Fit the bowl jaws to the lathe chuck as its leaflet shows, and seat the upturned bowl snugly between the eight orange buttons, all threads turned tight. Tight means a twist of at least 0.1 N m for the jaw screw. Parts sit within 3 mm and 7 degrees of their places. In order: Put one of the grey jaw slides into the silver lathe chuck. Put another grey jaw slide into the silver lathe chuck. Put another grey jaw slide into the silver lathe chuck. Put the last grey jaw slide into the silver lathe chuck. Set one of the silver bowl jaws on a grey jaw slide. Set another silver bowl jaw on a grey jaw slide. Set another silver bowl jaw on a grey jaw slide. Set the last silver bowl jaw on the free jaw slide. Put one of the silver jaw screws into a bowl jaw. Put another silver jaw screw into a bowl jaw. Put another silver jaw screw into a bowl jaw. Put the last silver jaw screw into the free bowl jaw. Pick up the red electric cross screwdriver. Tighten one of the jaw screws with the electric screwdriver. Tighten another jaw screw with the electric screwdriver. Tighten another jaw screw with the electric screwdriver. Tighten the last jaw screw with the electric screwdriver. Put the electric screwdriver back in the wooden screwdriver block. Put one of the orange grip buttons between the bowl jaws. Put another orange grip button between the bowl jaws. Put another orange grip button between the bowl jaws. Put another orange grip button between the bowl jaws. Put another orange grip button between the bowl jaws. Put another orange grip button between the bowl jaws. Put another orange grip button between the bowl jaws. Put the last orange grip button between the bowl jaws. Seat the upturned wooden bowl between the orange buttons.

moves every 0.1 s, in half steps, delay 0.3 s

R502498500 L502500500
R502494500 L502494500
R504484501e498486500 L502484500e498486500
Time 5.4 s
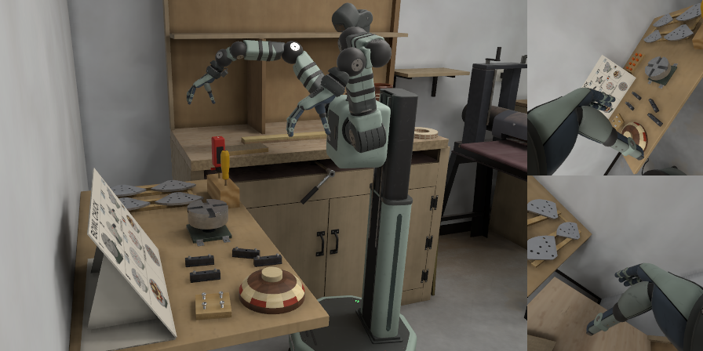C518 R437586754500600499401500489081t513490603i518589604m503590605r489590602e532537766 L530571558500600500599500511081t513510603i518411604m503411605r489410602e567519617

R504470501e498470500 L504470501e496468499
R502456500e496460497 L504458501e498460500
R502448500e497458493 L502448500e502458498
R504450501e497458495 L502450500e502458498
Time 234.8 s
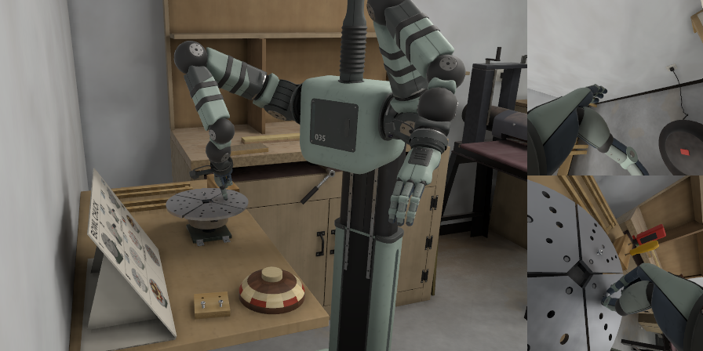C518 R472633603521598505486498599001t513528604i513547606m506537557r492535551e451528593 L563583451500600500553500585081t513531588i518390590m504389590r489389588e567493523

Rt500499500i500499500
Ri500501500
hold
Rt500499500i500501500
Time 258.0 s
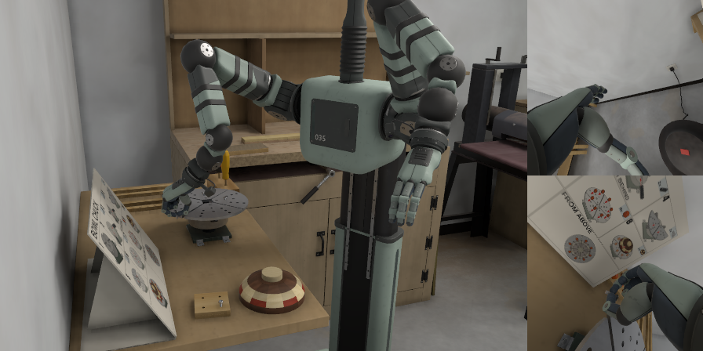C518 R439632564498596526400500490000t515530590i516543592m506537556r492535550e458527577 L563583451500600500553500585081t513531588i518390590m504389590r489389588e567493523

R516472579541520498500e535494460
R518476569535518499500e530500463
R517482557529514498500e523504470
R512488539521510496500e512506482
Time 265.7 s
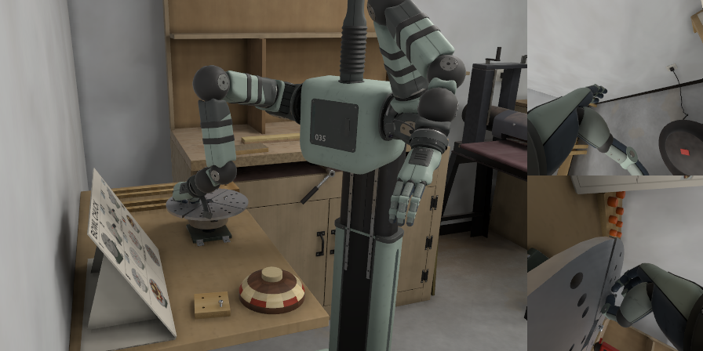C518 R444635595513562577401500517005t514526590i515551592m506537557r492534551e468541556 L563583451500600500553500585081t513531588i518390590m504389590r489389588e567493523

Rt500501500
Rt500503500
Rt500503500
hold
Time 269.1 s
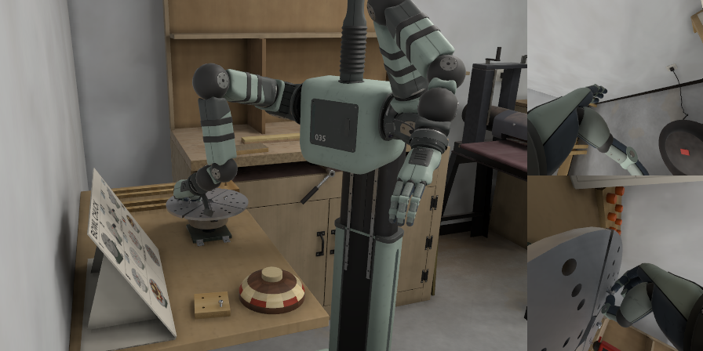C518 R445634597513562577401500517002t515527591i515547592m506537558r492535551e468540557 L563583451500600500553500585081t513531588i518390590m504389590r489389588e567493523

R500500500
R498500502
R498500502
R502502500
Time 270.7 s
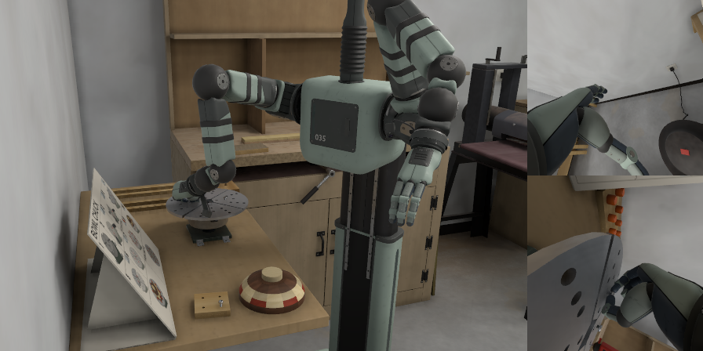C518 R444635596513562577401500517001t514527590i516546592m506537558r492535551e468540557 L563583451500600500553500585081t513531588i518390590m504389590r489389588e567493523

hold
hold
hold
hold
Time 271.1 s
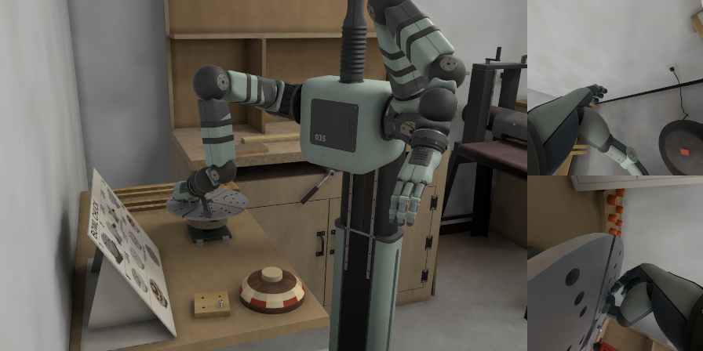C518 R444635596513562577401500517001t514527590i516546592m506537558r492535551e468540556 L563583451500600500553500585081t513531588i518390590m504389590r489389588e567493523

Rt501501500i500499500
Rt501500500i500499500
Rt500499500i500501500
R502500502
Rt500499500i500502500
Rt500498500i500502500
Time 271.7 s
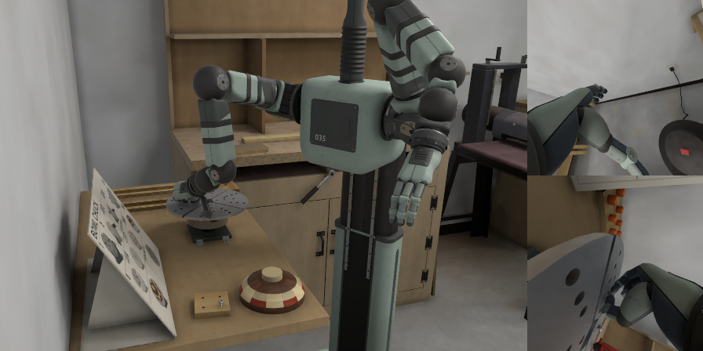C518 R444635596513562577401500517002t515527591i515547592m506537558r492535551e468540556 L563583451500600500553500585081t513531588i518390590m504389590r489389588e567493523

Rt499494501i499505500
Rt500493501i499508500m500500502r500499502
Rt500495500m500500503r500499503
Rt500498499m500500504r500499503
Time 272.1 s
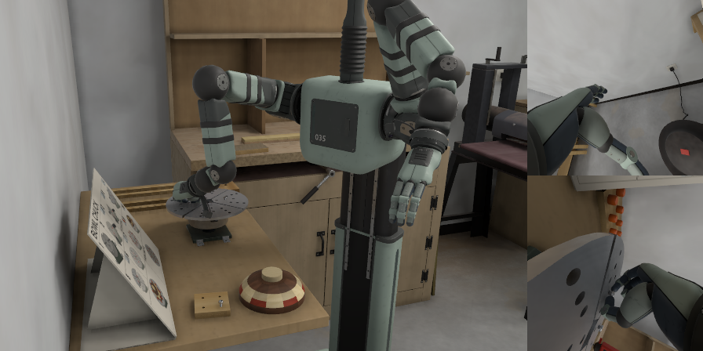C518 R444635596513562577401500517005t514525591i515549592m506537558r492535551e468540556 L563583451500600500553500585081t513531588i518390590m504389590r489389588e567493523

Rr500500502
Rt500501499
Rt500502500r500500501
Rt501503500
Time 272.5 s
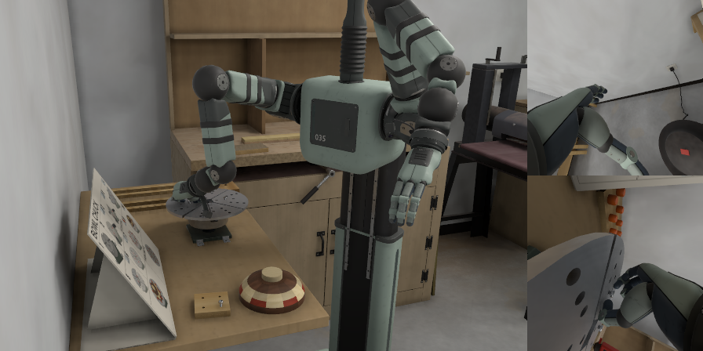C518 R444635596513562577401500517015t514519591i514556592m506536561r492534554e468541556 L563583451500600500553500585081t513531588i518390590m504389590r489389588e567493523

hold
Rt500501500
hold
R502490502
R502472502
R502468502
hold
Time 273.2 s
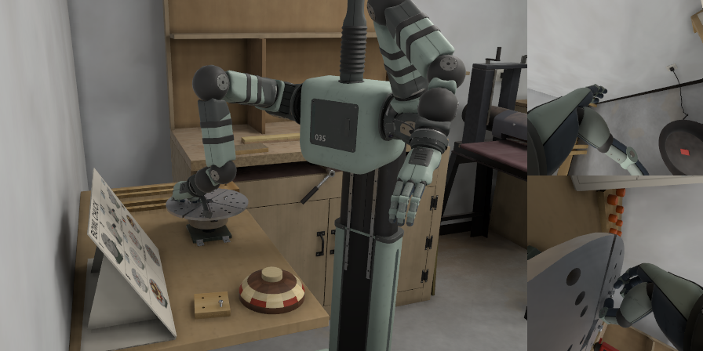C518 R444635596513562577401500517012t514522590i514556592m506537562r492534555e468541556 L563583451500600500553500585081t513531588i518390590m504389590r489389588e567493523

R502496502
hold
hold
hold
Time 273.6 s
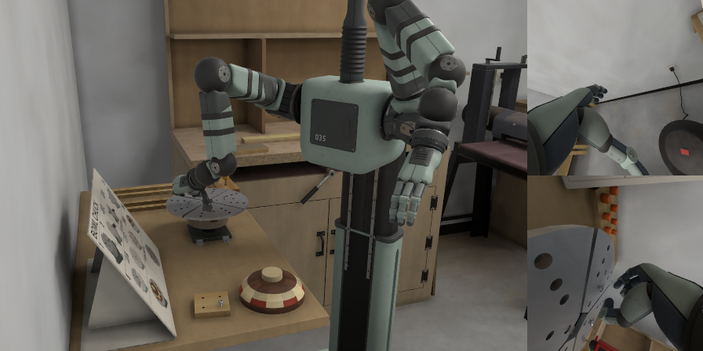C518 R444631596513562577401500517012t514522590i514556592m506537562r492534555e469536558 L563583451500600500553500585081t513531588i518390590m504389590r489389588e567493523

hold
Rt500498503i499504504
Rt500490511i498514511
Rt501477513i498525512
Rt501473509i500525507
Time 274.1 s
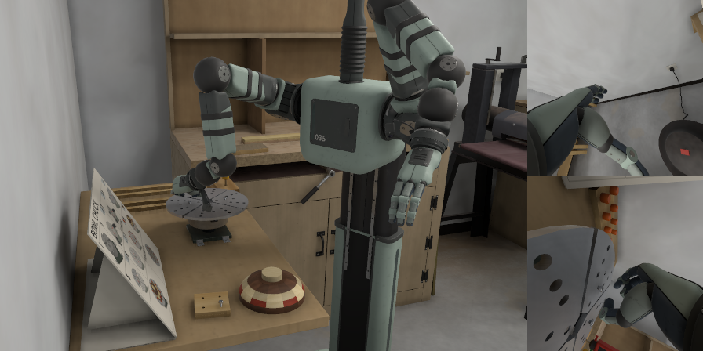C518 R444631596513562577401500517012t514522590i514557592m506537562r492534555e469536558 L563583451500600500553500585081t513531588i518390590m504389590r489389588e567493523

Rt500477503i501518501
Rt498488500
Rt498495499
hold
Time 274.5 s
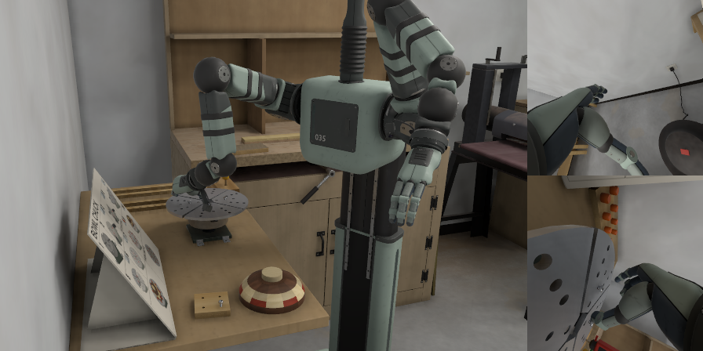C518 R444631596513562577401500517049t515498604i512584605m506537562r492534555e469536558 L563583451500600500553500585081t513531588i518390590m504389590r489389588e567493523

hold
R500496500
R500492500
R501488494500496500500
R503486486498492500500t500502501i500498501
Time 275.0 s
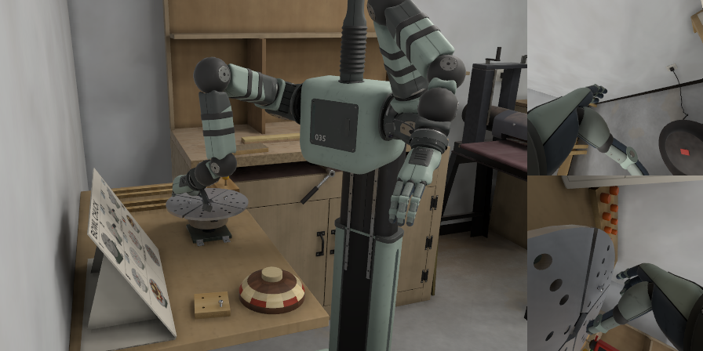C518 R444631596513562577401500517060t513490603i513589604m506537562r492534555e469536558 L563583451500600500553500585081t513531588i518390590m504389590r489389588e567493523

R504486468494482501500
R505490448489472502500t500505501
R507496428488462500500i500497501e530486484
R510500410484454499500t500505501
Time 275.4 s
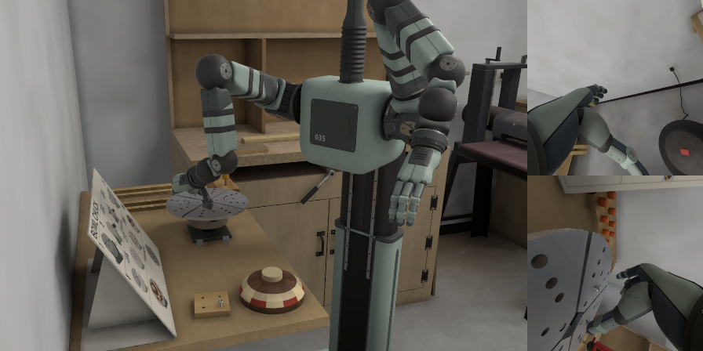C518 R444628594511563577401501514060t513490603i513589604m506537562r492534555e470533558 L563583451500600500553500585081t513531588i518390590m504389590r489389588e567493523

R514504403482450496500t500506501i500495501m500500498r500500498
R516508401483448494500t500503500m499500500r500500501
R518512402483448494500t500504500i500496500r500500501
R522514402485448493500i500496499r500500501
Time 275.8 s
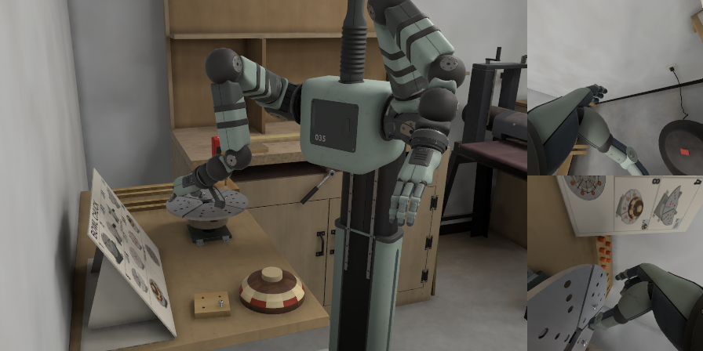C518 R445628578490570571401501485053t513495604i513585605m506537562r492534555e477530554 L563583451500600500553500585081t513531588i518390590m504389590r489389588e567493523

R526518403486448491500t499504500m500500501
R528522406486450489500t499505500i499496500
R531524408486452487500t500504500i499494500
R533524409486452487500t500504500i499494500
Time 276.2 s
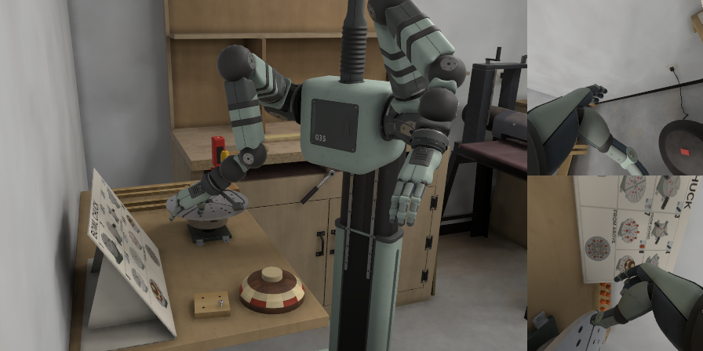C518 R448630555468578553415501448045t513500605i513579606m505536562r492534556e485528550 L563583450500600500553500585081t513531588i518390590m504389590r489389588e567493523

R537524410488450487500t500506500i500495500
R540524412491450486500t500509500i500495500
R542524415493450484500t500509500i500495500
R544524413493450482500t500509500i500494500
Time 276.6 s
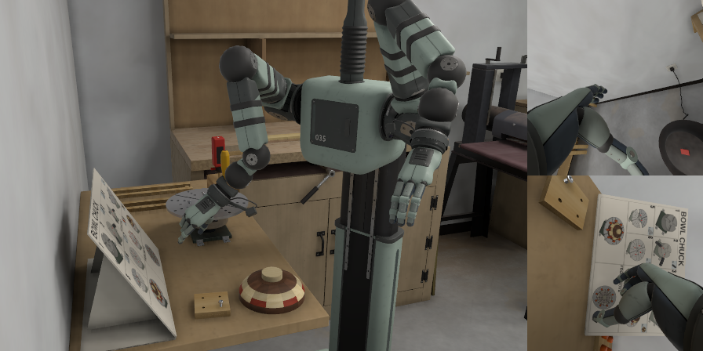C518 R454636533459586531441501420038t512504605i512573605m505536562r492534555e485529550 L563583450500600500553500585081t513531588i518390590m504389590r489389588e567493523

R546522416495452483500t500508500i500495500
R547522420497452483500t500502500i500494500
R543520429497458483500t500503500i500495500
R538518445499464485500t500504500i500495500
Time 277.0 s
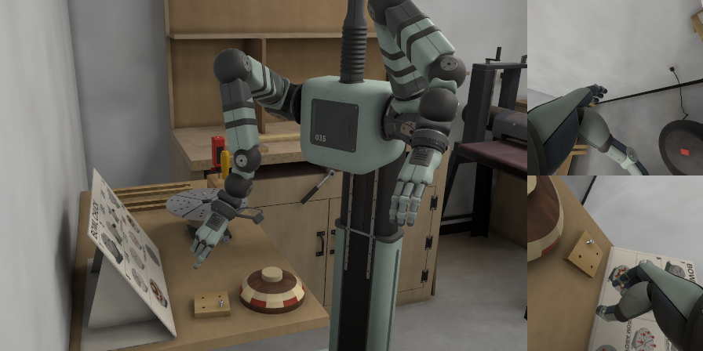C518 R465642509462592508480500402023t512515605i512566605m505536562r492534555e480532551 L563583450500600500553500585081t513531588i518390590m504389590r489389588e567493523

R526512462500474490500i500495500
R517506479499486494500t500503499
R508502491500494498500t501505499i501495499m500500498r500500498
Rt500500499i500499500m500501500r501500500
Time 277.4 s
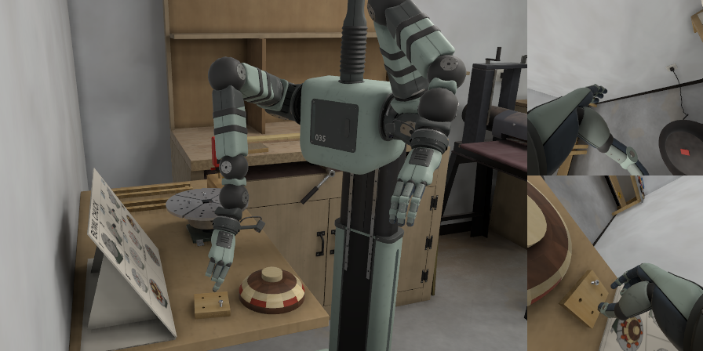C518 R474646494471596497510500400016t512520605i513561605m505536562r492534555e478537550 L563583450500600500553500585081t513531588i518390590m504389590r489389588e567493523

Rt500499500m500500501r500500501
Rm500500501r500500501
hold
Ri500499500
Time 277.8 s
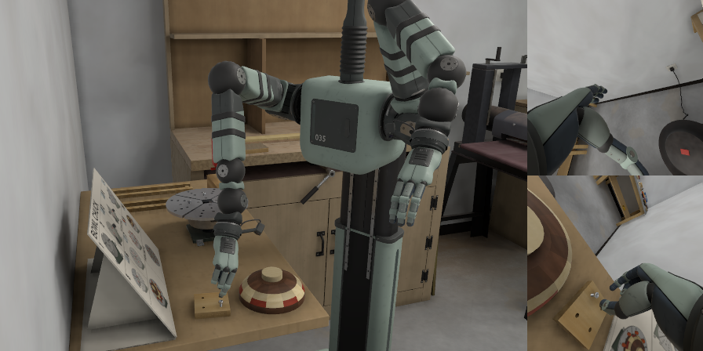C518 R475647491472596496514500401011t513523604i513557605m505537562r492534555e479537550 L563583450500600500553500585081t513531588i518390590m504389590r489389588e567493523

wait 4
R499498504
hold
hold
hold
R500506502
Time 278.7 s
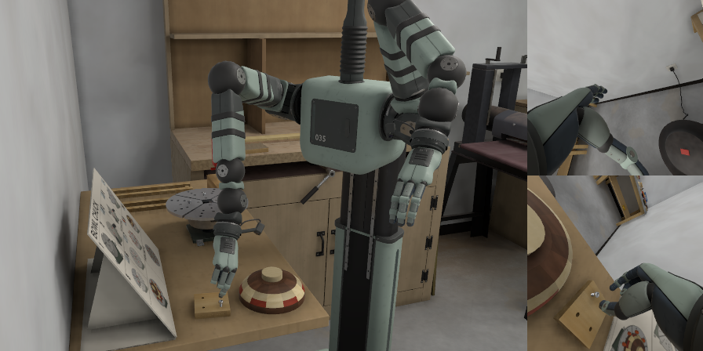C518 R475647492472596496514500401013t513522604i513557605m505536562r492534556e478537550 L563583450500600500553500585081t513531588i518390590m504389590r489389588e567493523

R502514502498500498500
R502522500
R500526500
R502522502e493526496
R502516502
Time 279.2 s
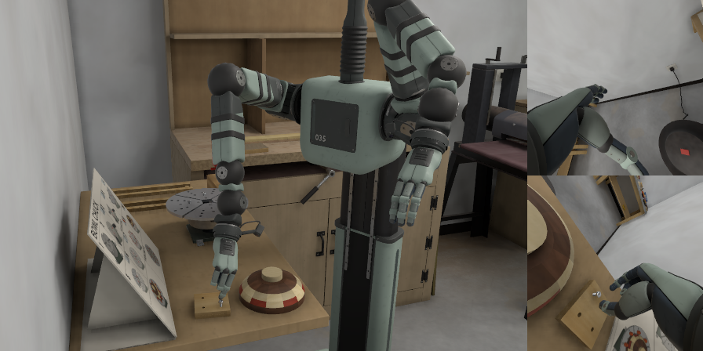C518 R475649492473596496514500401013t513521604i513557605m505536562r492534556e478540549 L563583450500600500553500585081t513531588i518390590m504389590r489389588e567493523

hold
hold
hold
hold
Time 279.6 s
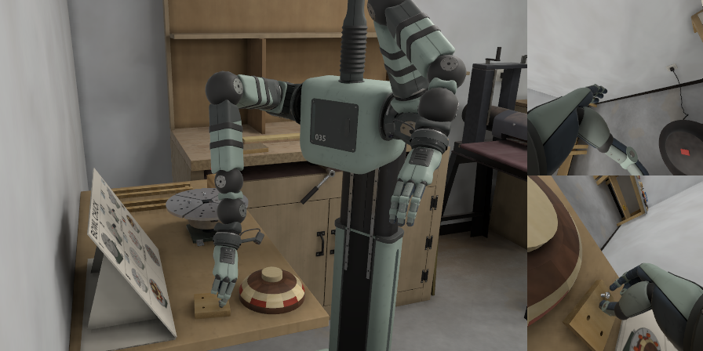C518 R475654491473596496514500401013t513521604i513557605m505536562r492534556e477544549 L563583450500600500553500585081t513531588i518390590m504389590r489389588e567493523

hold
Rt500503500i500497500
Rt500504500i500495500
Rt500504500i500495500
Rt500504500i500495500
Rt500504500i501495500
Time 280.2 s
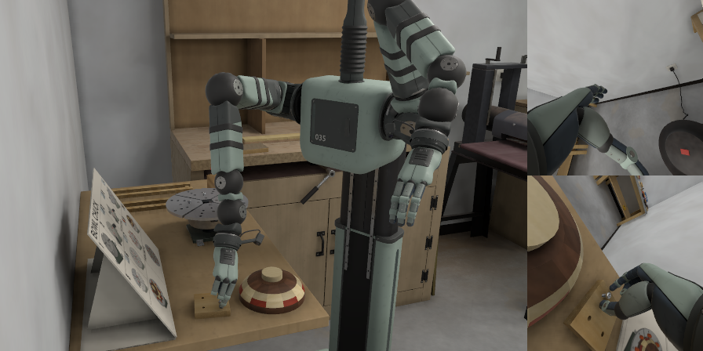C518 R475654491473596496514500401011t513523604i513556605m505536562r492534556e477544549 L563583450500600500553500585081t513531588i518390590m504389590r489389588e567493523

Ri501495500
Rt500504500i501494500
Rt500501500i500496500
Rt500504499i500496498m500500499r500500499
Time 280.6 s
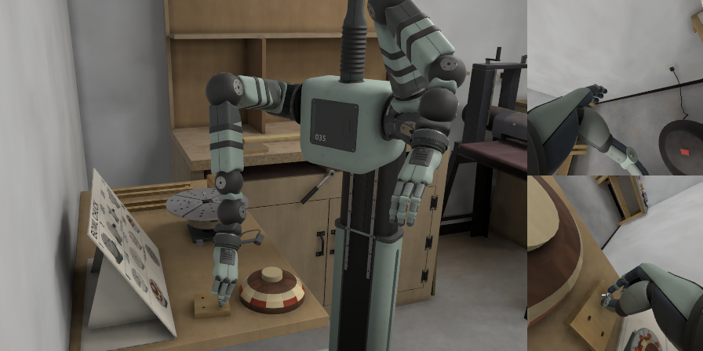C518 R475654491473596496514500401003t513527604i513550606m505536562r492534556e477544549 L563583450500600500553500585081t513531588i518390590m504389590r489389588e567493523

Rm500500498r500500498
R499500504t501507498i501494498m500500497r500500497
hold
Rm500500497r500500498
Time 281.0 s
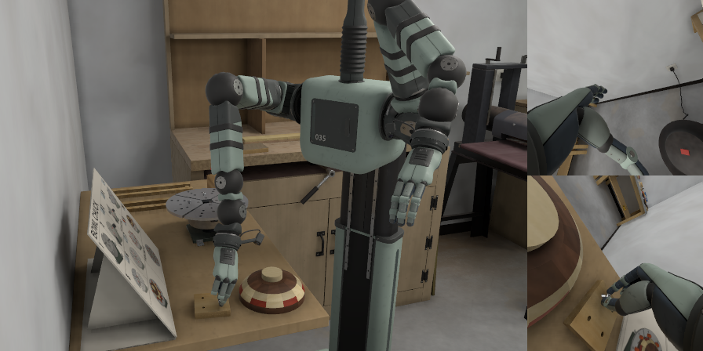C518 R475654491473596496514500401001t513528605i513547606m505537562r492534555e477544549 L563583450500600500553500585081t513531588i518390590m504389590r489389588e567493523

Rt500505499r500501498
hold
R500494502
R500482502
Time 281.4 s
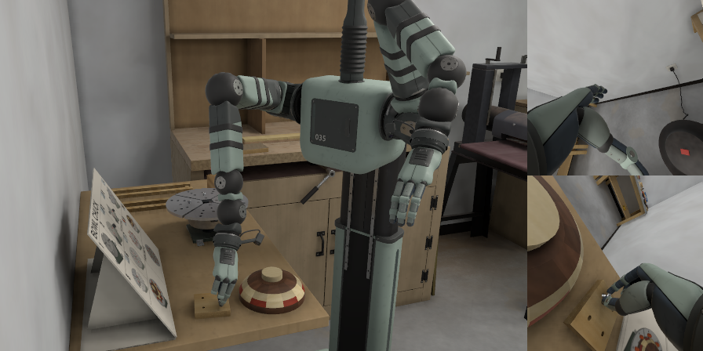C518 R475654491473596496514500401001t513529604i514548606m505537559r492534552e477544549 L563583450500600500553500585081t513531588i518390590m504389590r489389588e567493523

R502474502
R502472502
R502478502
hold
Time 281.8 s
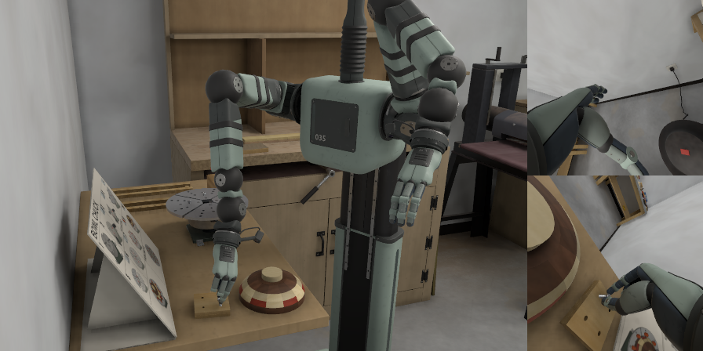C518 R475652491473596496514500401001t512529605i514547606m505537558r492535551e477542549 L563583450500600500553500585081t513531588i518390590m504389590r489389588e567493523

hold
hold
hold
hold
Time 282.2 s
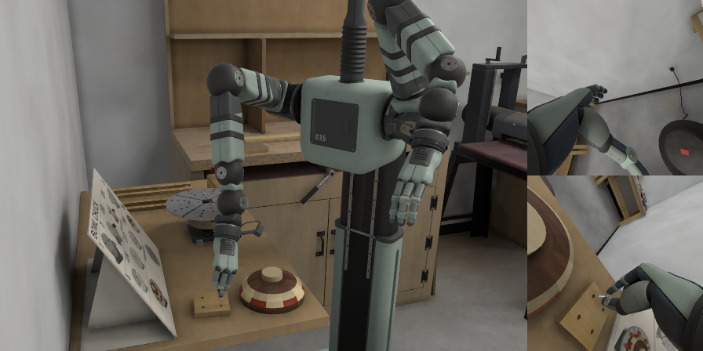C518 R475648491473596496514500401001t512529605i514547606m505537558r492535551e477539550 L563583450500600500553500585081t513531588i518390590m504389590r489389588e567493523

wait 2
R500496502
R499492504
R500488512500498500500
R497484524500494500500
R493476544500490500500
R491472563500488500500
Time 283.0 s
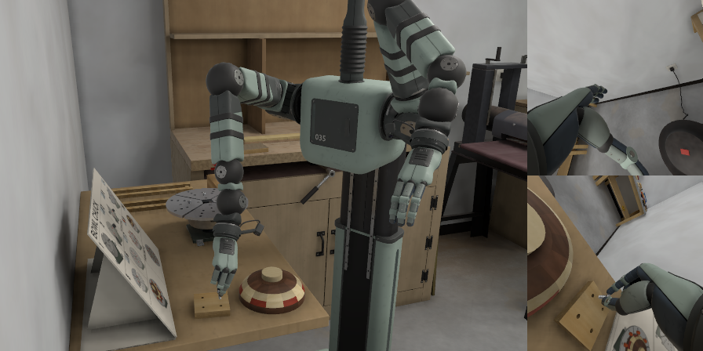C518 R475647492473596496515500401001t512529605i514547606m505537558r492535551e477537551 L563583450500600500553500585081t513531588i518390590m504389590r489389588e567493523

R486470587500482500500
R485470603500478500500
R485470611500478500500t502505499
R485470613500476500500e450472586
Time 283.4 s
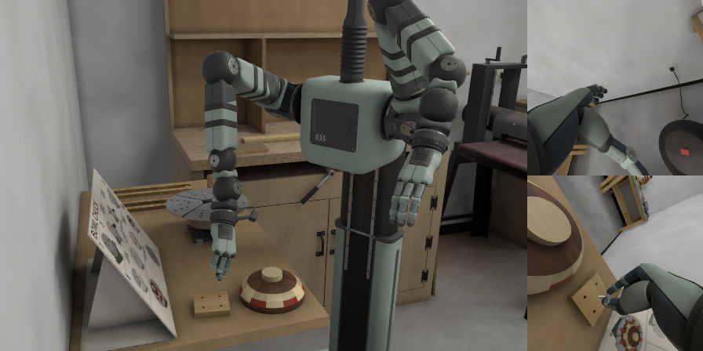C518 R474642503473596494523500403000t512529605i514547606m505537558r492535551e474532555 L563583450500600500553500585081t513531588i518390590m504389590r489389588e567493523

R483470611500476500500e452474594
R483468613500476498500e461474598
R485468613502476500500e474472599
R487470612502476500500
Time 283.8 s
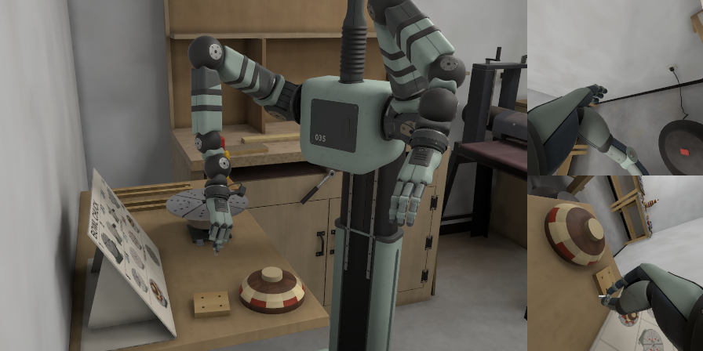C518 R470636527475596489539500408001t513529605i514547606m505537558r492535551e464524571 L563583451500600500553500585081t513531588i518390590m504389590r489389588e567493523

R486472609500476500500
R485474611500476500500
R485478611502476500500
R484482607502476500500
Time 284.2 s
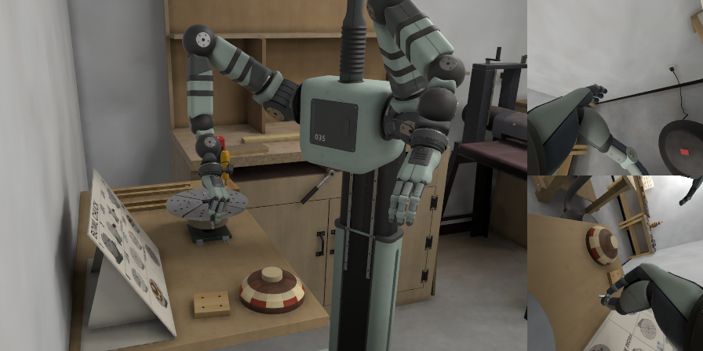C518 R467628554478596484557499418001t513529605i514547606m505537558r492535551e457516600 L563583451500600500553500585081t513531588i518390590m504389590r489389588e567493523

R485492595502480500500
R488502577502484500500
R491506553502488500500
R496508532502492500500
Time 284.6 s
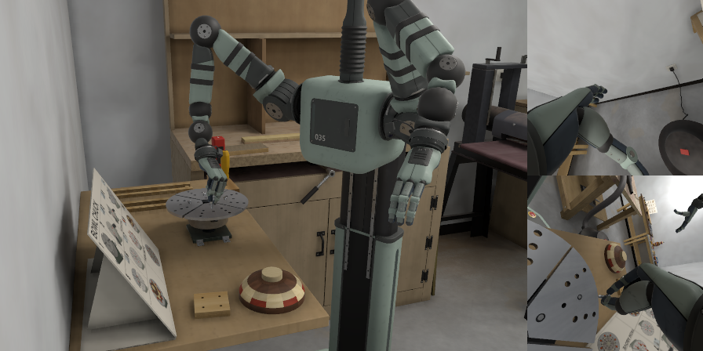C518 R464625577481596480570499429000t513529605i514547606m505537558r492535551e460511615 L563582451500600500553500585081t513531588i518390590m504389590r489389588e567493523

R499508516
hold
R502502502
R502500500t500506498
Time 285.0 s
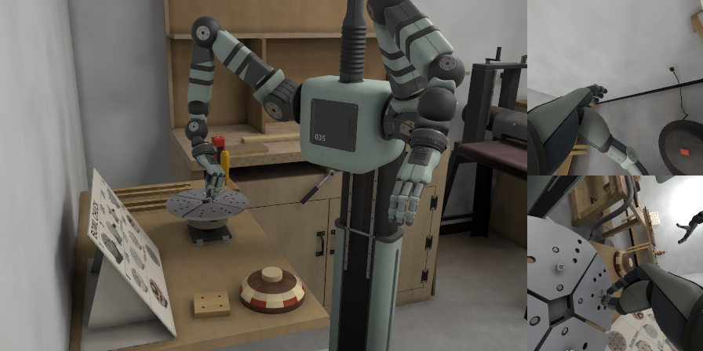C518 R462626585482596479575499434000t513529605i514547606m505537558r492535551e460512617 L563583451500600500553500585081t513531588i518390590m504389590r489389588e567493523

hold
hold
hold
hold
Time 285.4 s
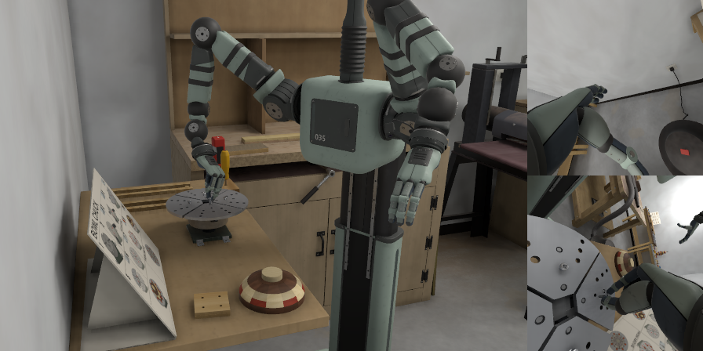C518 R462627586482596479575500434000t513529605i514547606m505537558r492535551e460513617 L563583451500600500553500585081t513531588i518390590m504389590r489389588e567493523

hold
hold
hold
R504498499
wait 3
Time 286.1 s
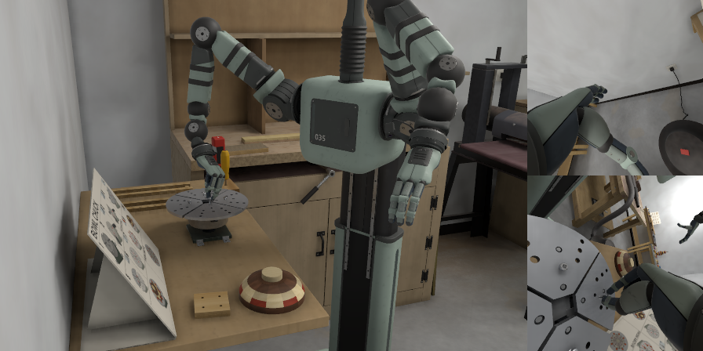C518 R462627585482596479575500434000t513529604i514547606m505537558r492535551e460513617 L563583451500600500553500585081t513531588i518390590m504389590r489389588e567493523

R504502501
R506506501
R506508501500500498500
R506506501
R504504503
